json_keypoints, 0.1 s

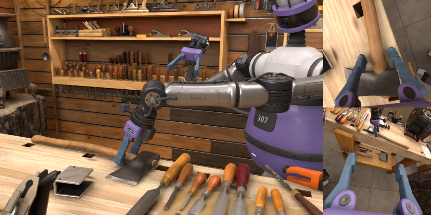R 409 -217 227, 67 55 -51, 68 -72 11, 100. L 741 83 20, 30 -31 -90, -79 -61 -5, 58. Camera 970 898 373, -38 -90 -24, -92 39 0
{"right": {"points": [329.4, -283.1, 287.5, 368.2, -173.9, 220.0, 450.2, -260.4, 233.8]}, "left": {"points": [705.1, 119.9, 128.8, 710.1, 59.3, 18.3, 771.2, 107.0, 22.2]}}

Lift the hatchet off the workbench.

{"right": {"points": [329.8, -283.2, 287.4, 368.5, -173.9, 219.8, 450.6, -260.4, 233.6]}, "left": {"points": [704.7, 119.0, 127.8, 725.4, 70.7, 18.3, 755.0, 93.8, 20.2]}}
